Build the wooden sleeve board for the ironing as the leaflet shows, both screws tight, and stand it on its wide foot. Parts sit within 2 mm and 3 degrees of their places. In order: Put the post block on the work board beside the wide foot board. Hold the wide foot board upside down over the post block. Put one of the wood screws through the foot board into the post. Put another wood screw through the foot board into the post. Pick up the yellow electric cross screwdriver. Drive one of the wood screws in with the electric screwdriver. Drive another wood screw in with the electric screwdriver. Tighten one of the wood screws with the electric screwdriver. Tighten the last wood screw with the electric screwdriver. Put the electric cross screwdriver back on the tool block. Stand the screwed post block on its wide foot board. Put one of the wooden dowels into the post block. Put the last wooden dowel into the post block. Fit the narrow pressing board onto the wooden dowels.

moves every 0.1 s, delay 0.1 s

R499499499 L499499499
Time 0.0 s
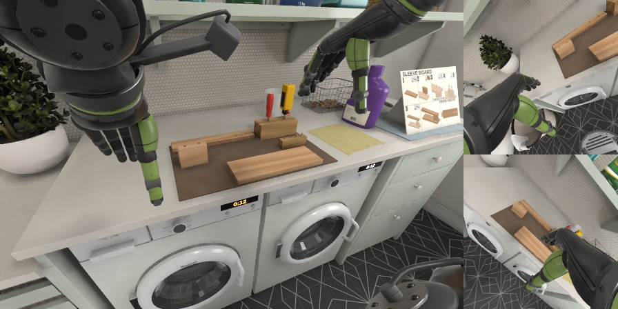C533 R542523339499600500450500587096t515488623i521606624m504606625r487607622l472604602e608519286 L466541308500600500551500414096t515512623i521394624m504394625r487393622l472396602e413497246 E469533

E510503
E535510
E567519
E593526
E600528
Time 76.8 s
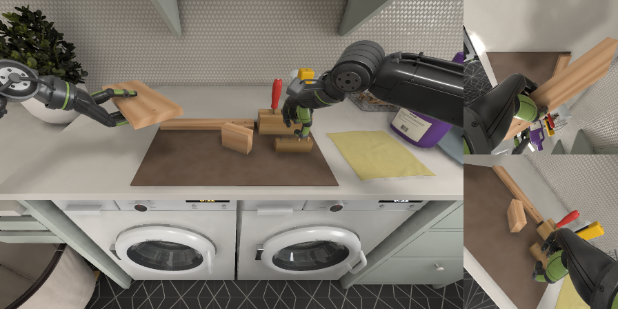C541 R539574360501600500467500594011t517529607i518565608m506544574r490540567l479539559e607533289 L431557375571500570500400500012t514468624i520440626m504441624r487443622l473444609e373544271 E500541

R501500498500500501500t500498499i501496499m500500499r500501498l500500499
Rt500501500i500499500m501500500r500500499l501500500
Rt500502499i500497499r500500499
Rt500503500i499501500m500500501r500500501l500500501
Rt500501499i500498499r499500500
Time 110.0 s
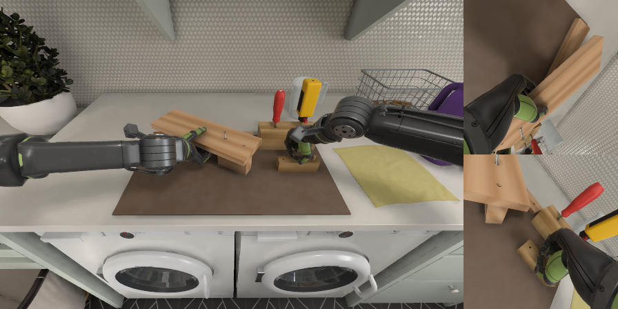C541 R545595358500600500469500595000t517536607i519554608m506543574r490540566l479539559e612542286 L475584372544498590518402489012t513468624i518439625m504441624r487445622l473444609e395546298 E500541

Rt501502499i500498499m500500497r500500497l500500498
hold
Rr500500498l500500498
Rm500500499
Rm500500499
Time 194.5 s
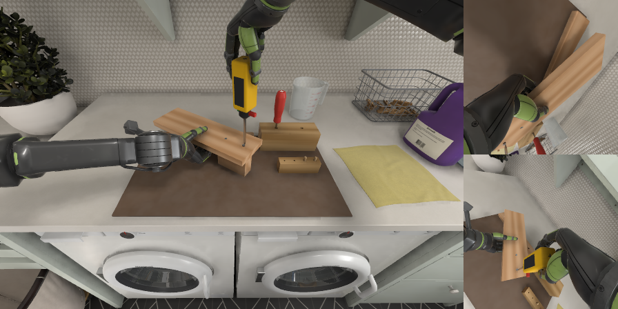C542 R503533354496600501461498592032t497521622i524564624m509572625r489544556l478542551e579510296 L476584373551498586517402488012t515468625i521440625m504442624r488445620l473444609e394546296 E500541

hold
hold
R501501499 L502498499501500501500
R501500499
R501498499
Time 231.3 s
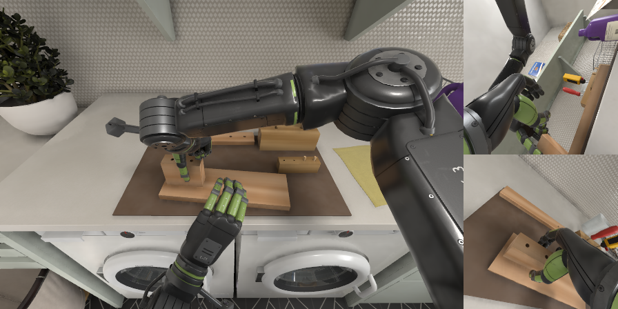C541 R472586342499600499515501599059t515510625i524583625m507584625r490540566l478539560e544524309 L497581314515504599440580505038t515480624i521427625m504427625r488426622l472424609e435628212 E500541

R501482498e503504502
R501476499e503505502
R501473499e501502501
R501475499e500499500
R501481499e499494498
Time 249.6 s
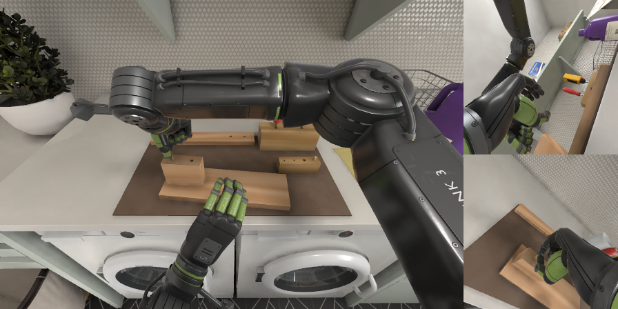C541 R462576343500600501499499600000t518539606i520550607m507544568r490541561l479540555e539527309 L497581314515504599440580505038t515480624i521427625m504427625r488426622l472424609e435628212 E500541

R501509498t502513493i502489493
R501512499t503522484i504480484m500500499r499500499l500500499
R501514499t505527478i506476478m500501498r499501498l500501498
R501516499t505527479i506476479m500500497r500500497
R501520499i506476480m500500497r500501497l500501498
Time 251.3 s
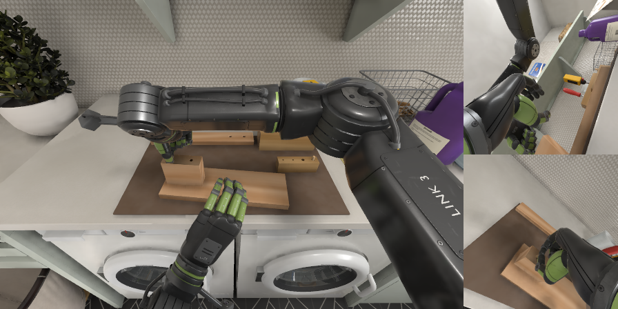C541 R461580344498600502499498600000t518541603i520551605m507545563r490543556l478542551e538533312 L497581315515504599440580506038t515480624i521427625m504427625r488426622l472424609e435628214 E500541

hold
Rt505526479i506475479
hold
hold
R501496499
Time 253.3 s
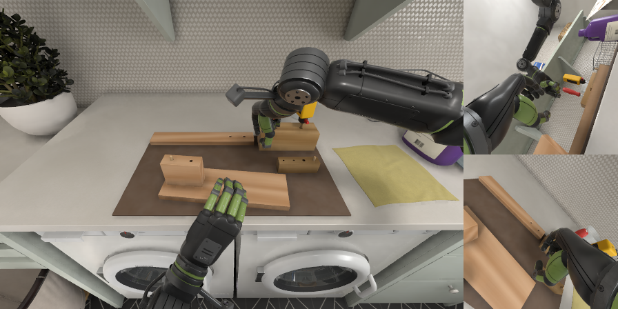C541 R523573352499600501480499598012t517528606i517566608m507544574r490541566l479539560e598536298 L497581314515504599440580506038t515480624i521427625m504427625r488426622l472424609e435627212 E500541

R550501506499496499500
R550501507499495499500
R549502507500495499500
R548503506500496500500
R542507505500497500500
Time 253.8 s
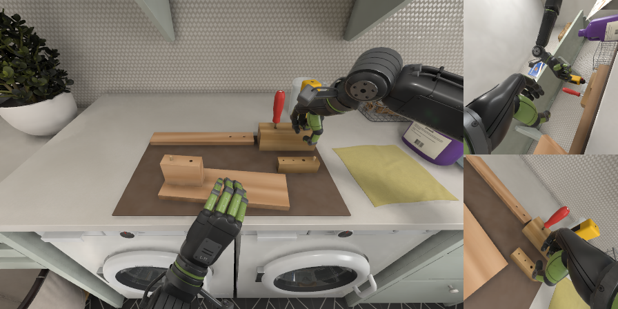C541 R550574356500600500472500596012t517528606i517566608m507544574r490541566l479539560e614542284 L497581314515504599440580505038t515480624i521427625m504427625r488426622l472424609e434628212 E500541

R533513504500497499500
R519519502
R508522500500499500500e506506492
R502518499
R500511499
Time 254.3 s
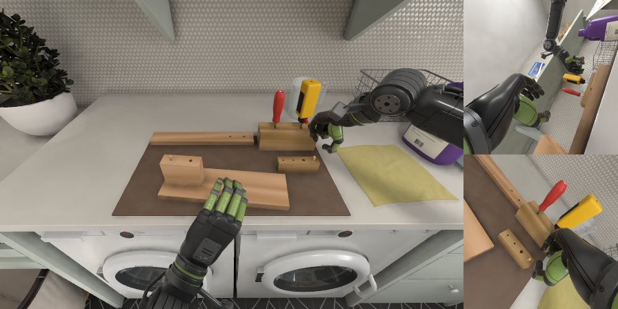C541 R561583357500600500469500595012t517528606i517566608m507544574r490541566l479539560e618546279 L497581314515504599440580505038t515480624i521427625m504427625r488426622l472424609e434627212 E500541

R499506499
hold
hold
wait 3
R497498499
hold
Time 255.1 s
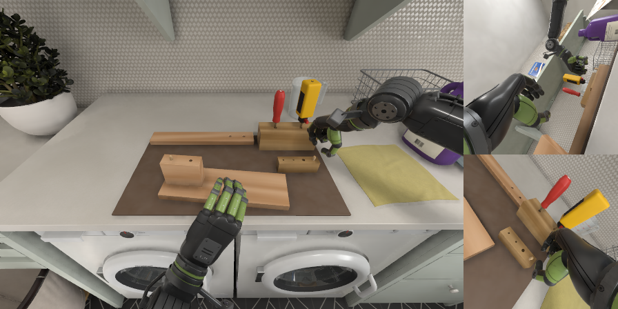C541 R561586357500600500469500595012t517528606i517566608m507544574r490541566l479539560e619547278 L497581314515504599440580505038t515480624i521427625m504427625r488426622l472424609e434628212 E500541

hold
hold
R499501499
R498504499
R498508499
R498511499
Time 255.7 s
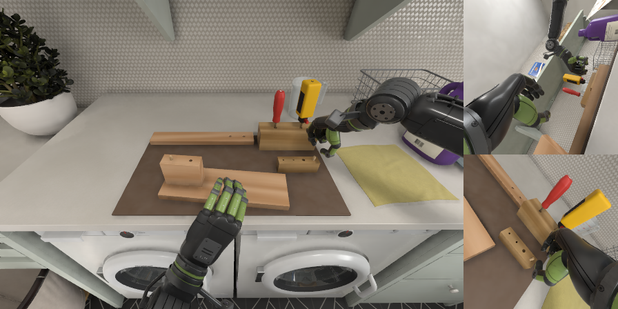C541 R560587357500600500469500595012t517528606i517566608m507544574r490541566l479539560e618547279 L497581314515504599440580505038t515480624i521427625m504427625r488426622l472424609e434628212 E500541

R499513499
R499512499
R499511499
R499509499
R499506499
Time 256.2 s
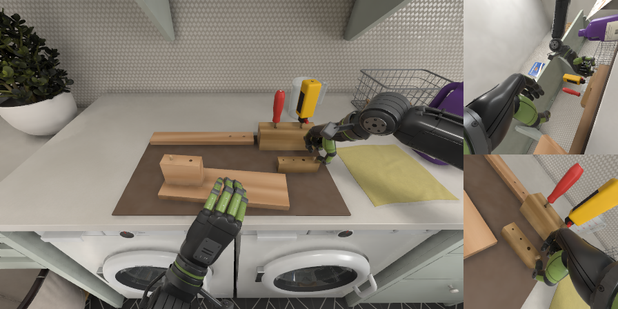C541 R560594357500600500469500595012t517528606i517566608m507544574r490541566l479539560e619550278 L497581314515504599440580505038t515480624i521427625m504427625r488426622l472424609e434628212 E500541

R499503499
R499501499
hold
hold
hold
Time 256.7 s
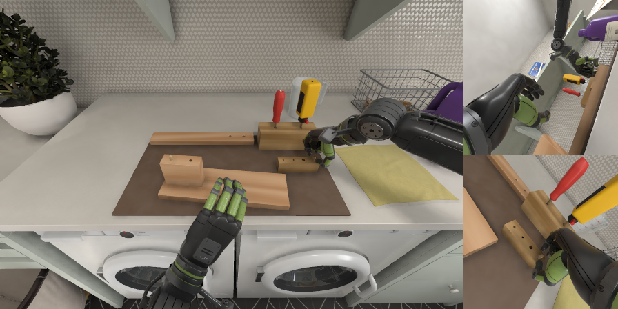C541 R560596357500600500469500595012t517528606i517566608m507544574r490541566l479539560e619551278 L497581314515504599440580505038t515480624i521427625m504427625r488426622l472424609e434628212 E500541

R500499499
hold
R500499499
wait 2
R499499499t501504500i501495500
hold
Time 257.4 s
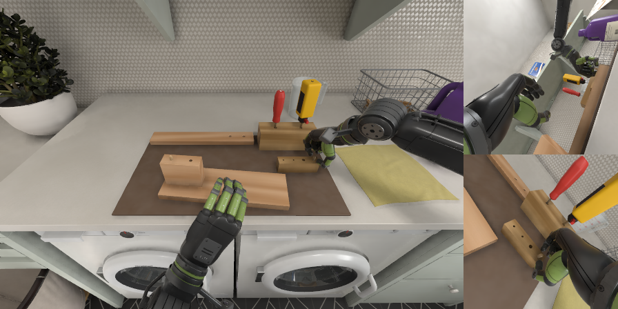C541 R560596357500600500469500595011t517529606i517565608m507544574r490541566l479539560e619551278 L497581314515504599440580505038t515480624i521427625m504427625r488426622l472424609e434628212 E500541

Rt500504500i500495500
Ri500495500
Rt500502500i501495500
Rt500502500i501495500
Rt500503500i501495500
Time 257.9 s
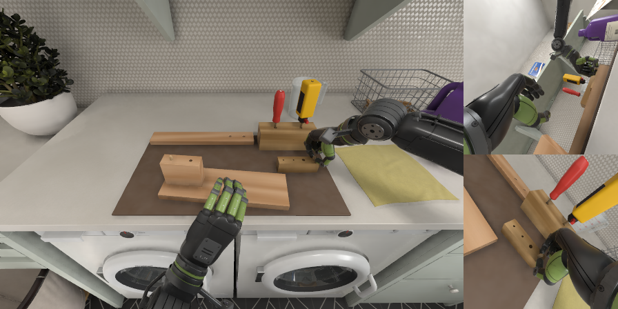C541 R560596357500600500469500595002t518533607i519557608m507544574r490541566l479539560e619551278 L497581314515504599440580505038t515480624i521427625m504427625r488426622l472424609e434628212 E500541

Rt500503500i500495500
Rt500503500i500499500
Rt500500499i500498499
Rt501502498i501496497m500500497r500500497l500500498
Rl501500497
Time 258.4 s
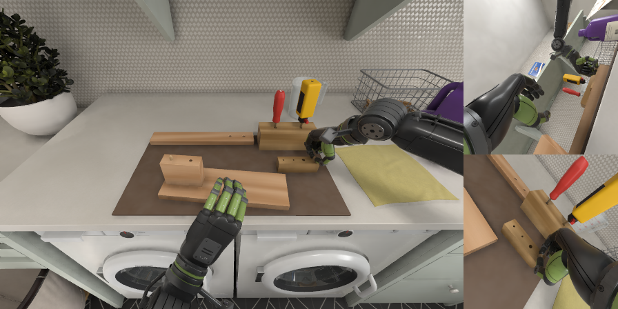C541 R560596357500600500469500595000t517535606i519554608m507544574r490541565l479539559e619551278 L497581314515504599440580505038t515480624i521427625m504427625r488426622l472424609e434628212 E500541

Rt501504498i501495498m500500497
Rt500504498m500500497r500500497l501501497
Rm500500497
Rm500500497r500500497l500500498
Rm500500497r500500497l500500498
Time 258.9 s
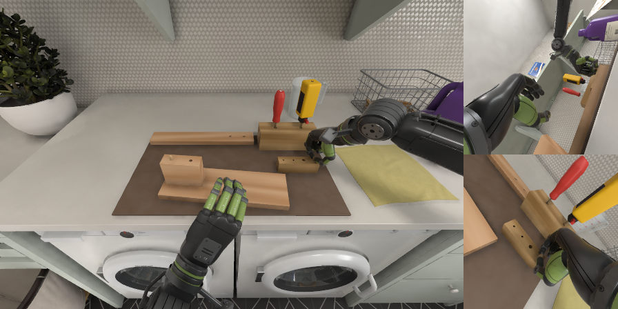C541 R560596357500600500469500595000t518535606i519553608m507544569r490541561l479540555e619551278 L497581314515504599440580505038t515480624i521427625m504427625r488426622l472424609e434628212 E500541

hold
R499498499m500500497r499501498l500501498
R499497499
R499494499
R499490499
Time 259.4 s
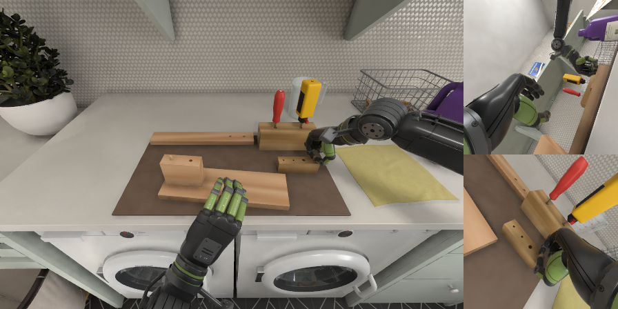C541 R560596357500600500469500595000t518535606i519553608m507544565r490541558l479541553e619551278 L497581314515504599440580505038t515480624i521427625m504427625r488426622l472424609e434628212 E500541

R497484499
R493479498
R484473496
R475469494e490484512
R466467493
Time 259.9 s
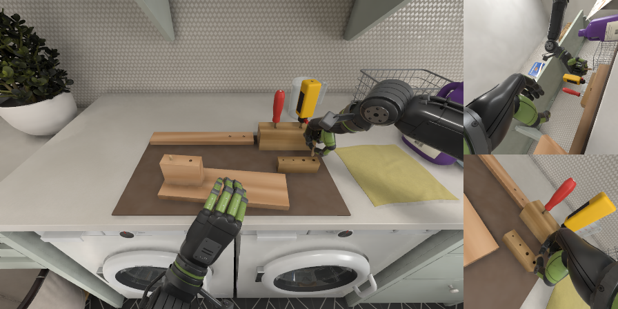C541 R554583356500600500469500595000t518535606i519553608m507544565r490541558l478541553e616546281 L497581314515504599440580505038t515480624i521427625m504427625r488426622l472424609e434628212 E500541

R459468492500501499500
R454476491500503500500
R452483490500504500500
R449491490500505500500
R447495489500506500500e464484526
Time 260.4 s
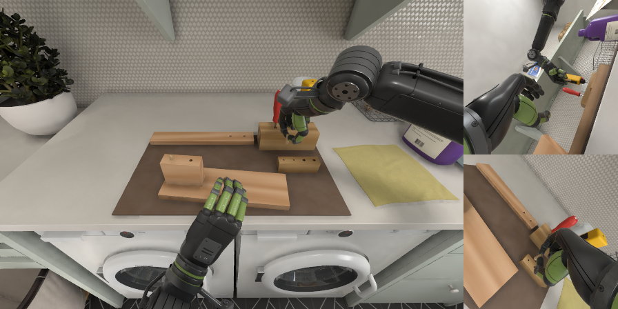C541 R530572352500600500474500597000t518535606i519553608m507544565r490541558l478541553e603538294 L497581314515504599440580505038t515480624i521427625m504427625r488426622l472424609e435628212 E500541

R446498489500507500500
R446498489500507500500
R446498489500507500500
R447497488501507500500
R447497488501506500500e448487514
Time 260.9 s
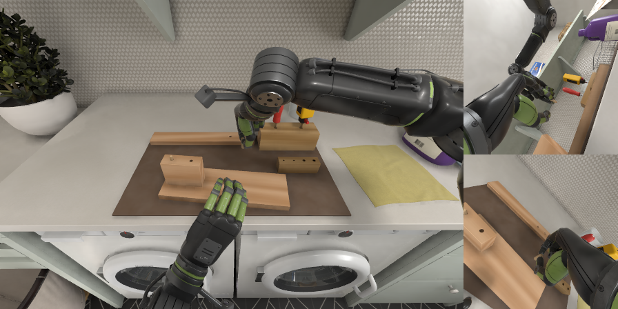C541 R504572347500600499486501599000t518535606i519553608m507544565r490541558l478541553e584533305 L497581314514504599440580505038t515480624i521427625m504427625r488426622l472424609e435628212 E500541

R447498489500506500500
R450500489500506500500
R456501490501506500500
R468504493501505500500
R480508495
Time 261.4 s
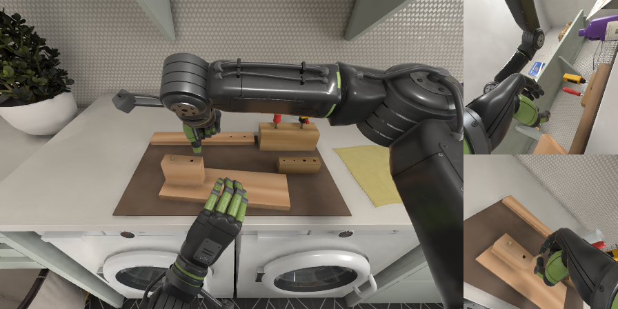C541 R477572342501600500498500600000t518535606i519553608m507544565r490541558l478541553e556528311 L497581314514504599440580505038t515480624i521427625m504427625r488426622l472424609e435628212 E500541

R492508497500501501500
R499506498
Rt501503500i501496497r500501499l500501499
hold
hold
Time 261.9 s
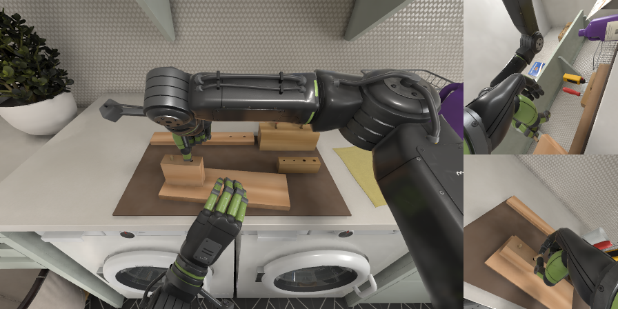C541 R474576342500600499499501600000t518535606i519553608m507544565r490542557l478541552e550530311 L497581314515504599440580505038t515480624i521427625m504427625r488426622l472424609e435628212 E500541

hold
hold
hold
R502499499
R503499499
hold
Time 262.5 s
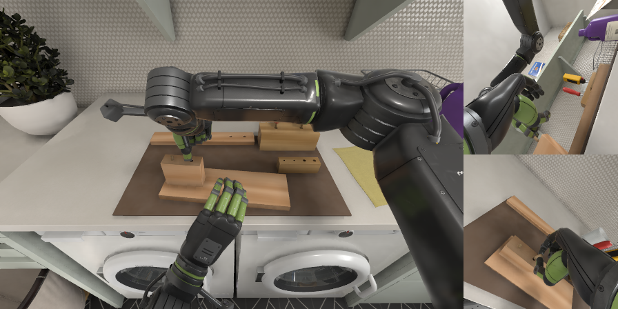C541 R474576342500600499499501600000t518535607i520553608m507544565r490542557l478542552e551530311 L497581314515504599440580505038t515480624i521427625m504427625r488426622l472424609e435628212 E500541

hold
hold
R500501499
R501502499
R501503499
R501503499
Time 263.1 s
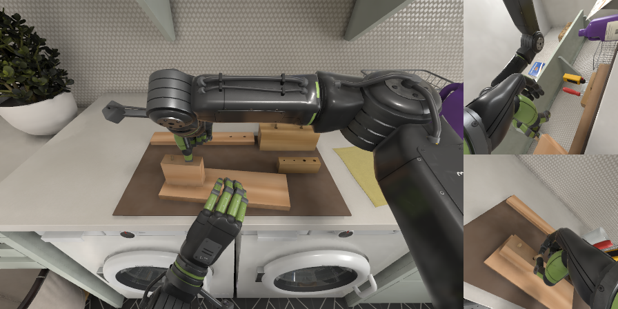C541 R474577342500600499499501600000t518535607i520553608m507544565r490542557l478542552e551531311 L497581314515504599440580505038t515480624i521427625m504427625r488426622l472424609e435628212 E500541

R501503499
R501503499
R501504499
R501504499e500499500
R500503499
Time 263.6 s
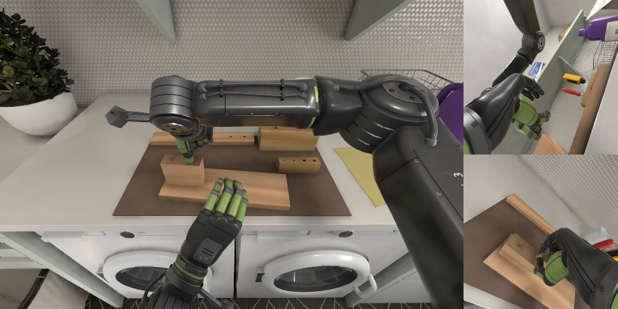C541 R475579342500600500499500600000t518535607i520553607m507544565r490542557l478542552e551532312 L497581314515504599440580505038t515480624i521427625m504427625r488426622l472424609e435628212 E500541

R500502498
R500502498
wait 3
Rt500502499i500498500
Rt500499500i500499500
Rt500498500i500502500
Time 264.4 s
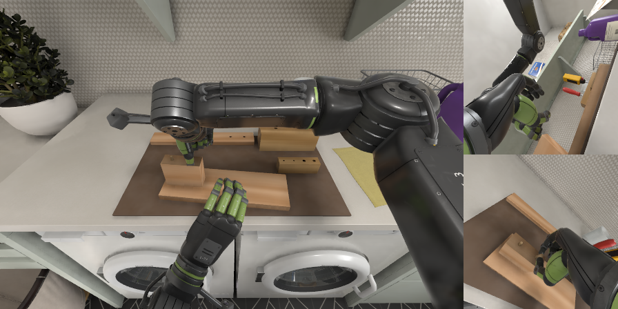C541 R475580342500600500499500600000t518535607i520553607m507544565r490542557l478542552e551532312 L497582314515504599440580505038t515480624i521427625m504427625r488426622l472424609e435627212 E500541

Rt500496500i500504499
Rt500492501i499511500m500500502r500500502l500500501
Rt500494500i498510500m500499506l501498503
Rt500499500i498507501m500500506r500498506l500499503
Rt500502499m499500506r500500504l501498505
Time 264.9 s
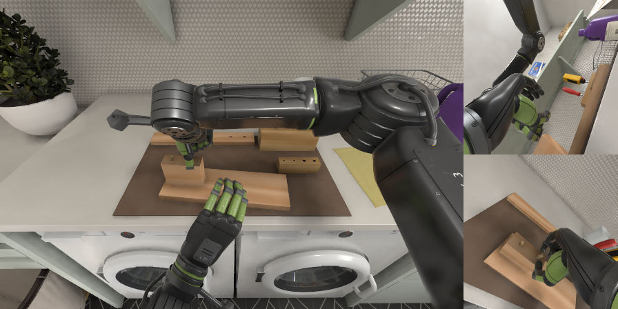C541 R474580342500600499499501600012t517527607i518564607m507543569r490542559l478540554e551532312 L497582314515504599440580505038t515480624i521427625m504427625r488426622l472424609e435627212 E500541

Rr500500504
Rm500500503r500500502l501499504
Rr500500502l500500502
Rr500500502
Rr500500502l500500501
R500498499r500499501
R500495499r500499501
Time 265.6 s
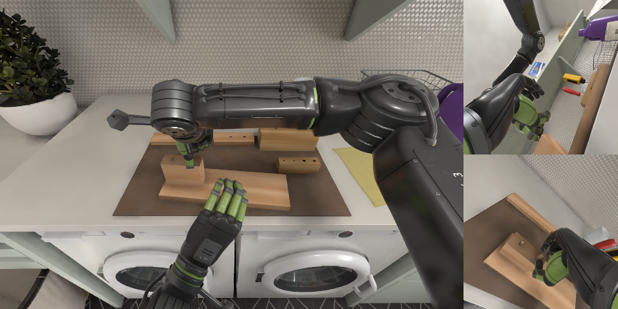C541 R474580342500600499499501600010t517529606i518565608m507544574r490541565l478539559e551532312 L497582314515504599440580505038t515480624i521427625m504427625r488426622l472424609e435627212 E500541

R501489498
R501484498
R501485498
R501489498
R501493499
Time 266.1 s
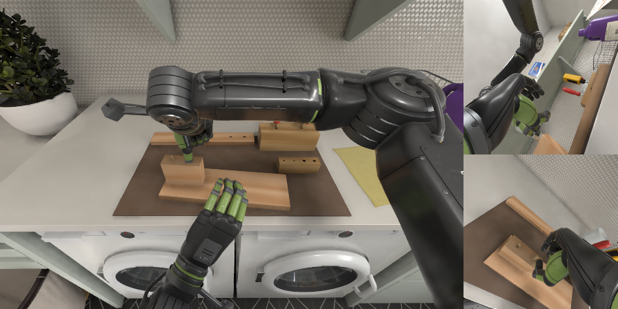C541 R474575341500600499499500600010t517529606i518565608m507544574r490540566l478539560e551529311 L497582314515504599440580505038t515480624i521427625m504427625r488426622l472424609e435627212 E500541

hold
hold
Rt500505500i500495500
hold
Ri501495500
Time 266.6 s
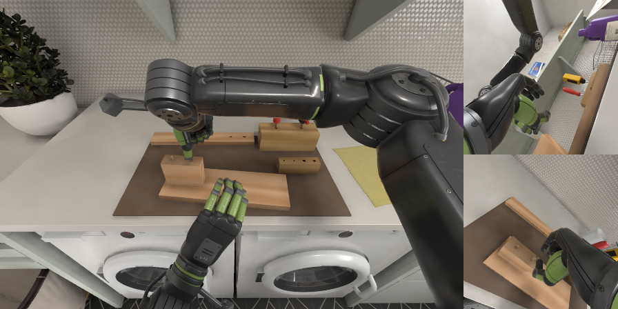C541 R475573342500600499499501600005t517533606i518562608m507544574r490540566l478539560e551529311 L497582314515504599440580505038t515480624i521427625m504427625r488426622l472424609e435627212 E500541

Ri501495500
Rt500501500i501495500
Rt500501500i500495500
Rt500502500i500495500
Rt500503500i500495500
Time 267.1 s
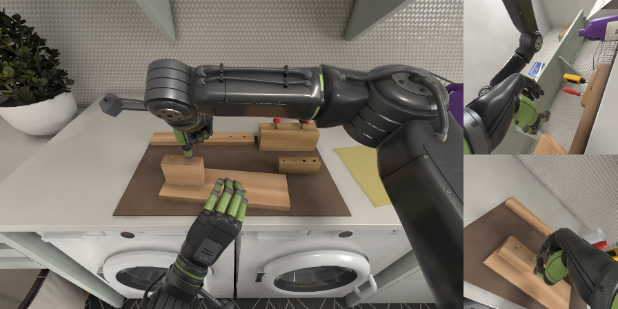C541 R475573342500600499499501600000t517535606i519555608m507544574r490540566l478539560e551529311 L497582314515504599440580505038t515480624i521427625m504427625r488426622l472424609e435627212 E500541

Rt500503500
Rt500503500
Rt500504500
Rt500504500
Rt500505500
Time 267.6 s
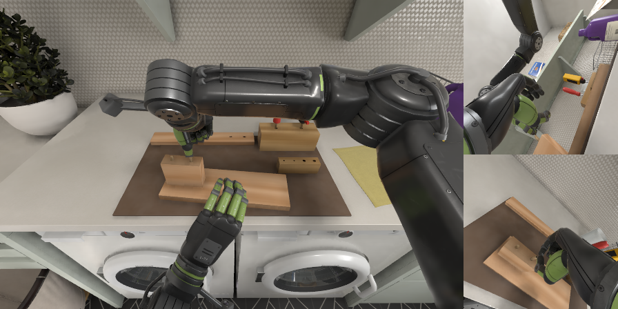C541 R475573342500600499499501600000t517539607i519552608m507544574r490540566l478539560e551529311 L497582314515504599440580505038t515480624i521427625m504427625r488426622l472424609e435627212 E500541

Rt501502498i501497498m500500499r500500499l500500499
Rm500500497r500500497l501500497
hold
R500500499t500502499m500500497r500500497
R500503499m500500497r500501498l500501498
R501506498r500501498
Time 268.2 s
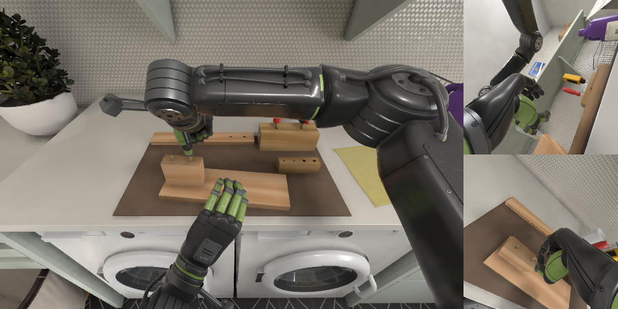C541 R474574342500600499499501600000t518540606i520551608m507544571r490540563l479539557e551529311 L497582314515504599440580505038t515480624i521427625m504427625r488426622l472424609e435627212 E500541

R501508498r500501498
R501508499l500500499
R501509499
R501511499t502513493i502488493
R501513499t504522485i505480485m500500499
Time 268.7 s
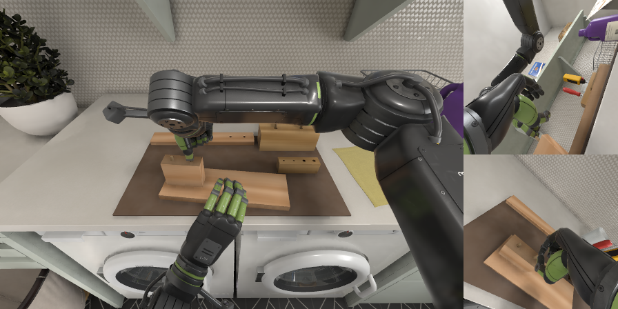C541 R474577342500600500499500600000t518540606i520551607m507544569r490541561l478540555e551531312 L497582314515504599440580506038t515480624i521427625m504427625r488426622l472424609e435628212 E500541

R501515499t505527478i506475478m500500497r500501498l500501498
R501517499t505527479i506476479r500501497
R501521500m500500497l501501498
R501525501m500500497r500501497l500501498
R500527501m500501498e498509502
